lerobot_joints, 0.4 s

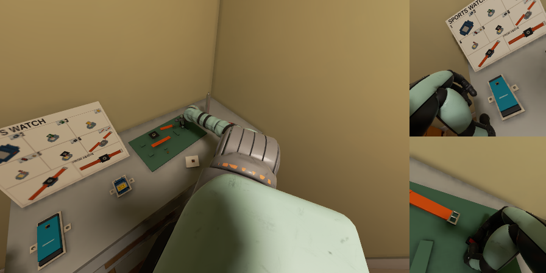R joints 6 51 5 63 54 -49 52, 429 -642 808, 19 15 -97, 63 -78 0, 2, tips 15 26 91, 16 45 92, 5 36 61. L joints 42 56 -43 117 71 -73 71, 467 145 973, -7 -23 -97, -96 28 0, 22, tips 13 -15 91, 13 -63 92, 5 -37 62. Torso joints 312. Base. Head -67 46. Camera 54 -75 1441, 23 -64 -74, -92 -39 6
{"right_j1.pos": 6.3, "right_j2.pos": 51.4, "right_j3.pos": 5.2, "right_j4.pos": 63.5, "right_j5.pos": 54.0, "right_j6.pos": -48.6, "right_j7.pos": 51.8, "right_grip.pos": 3, "right_thumb_x.pos": 14.6, "right_thumb_y.pos": 26.0, "right_thumb_z.pos": 90.8, "right_index_x.pos": 15.6, "right_index_y.pos": 45.3, "right_index_z.pos": 91.8, "right_middle_x.pos": 5.1, "right_middle_y.pos": 36.4, "right_middle_z.pos": 60.6, "left_j1.pos": 42.1, "left_j2.pos": 56.1, "left_j3.pos": -43.4, "left_j4.pos": 116.6, "left_j5.pos": 70.6, "left_j6.pos": -73.1, "left_j7.pos": 70.8, "left_grip.pos": 28, "left_thumb_x.pos": 13.1, "left_thumb_y.pos": -15.3, "left_thumb_z.pos": 90.5, "left_index_x.pos": 13.4, "left_index_y.pos": -63.4, "left_index_z.pos": 91.6, "left_middle_x.pos": 5.1, "left_middle_y.pos": -36.9, "left_middle_z.pos": 62.1, "t1.pos": 311.8, "forward.pos": 0.0, "left.pos": 0.0, "turn_left.pos": 0.0, "pan.pos": -67.0, "tilt.pos": 46.1}

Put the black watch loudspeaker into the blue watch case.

{"right_j1.pos": 5.6, "right_j2.pos": 51.8, "right_j3.pos": 5.6, "right_j4.pos": 65.2, "right_j5.pos": 54.2, "right_j6.pos": -49.9, "right_j7.pos": 53.0, "right_grip.pos": 0, "right_thumb_x.pos": 14.8, "right_thumb_y.pos": 33.9, "right_thumb_z.pos": 86.9, "right_index_x.pos": 16.6, "right_index_y.pos": 38.3, "right_index_z.pos": 88.9, "right_middle_x.pos": 5.6, "right_middle_y.pos": 36.2, "right_middle_z.pos": 56.7, "left_j1.pos": 42.1, "left_j2.pos": 56.1, "left_j3.pos": -43.4, "left_j4.pos": 116.7, "left_j5.pos": 70.6, "left_j6.pos": -73.1, "left_j7.pos": 70.8, "left_grip.pos": 28, "left_thumb_x.pos": 13.2, "left_thumb_y.pos": -14.6, "left_thumb_z.pos": 90.4, "left_index_x.pos": 13.3, "left_index_y.pos": -63.5, "left_index_z.pos": 91.5, "left_middle_x.pos": 5.2, "left_middle_y.pos": -36.9, "left_middle_z.pos": 62.3, "t1.pos": 311.7, "forward.pos": 0.0, "left.pos": 0.0, "turn_left.pos": 0.0, "pan.pos": -66.8, "tilt.pos": 46.0}
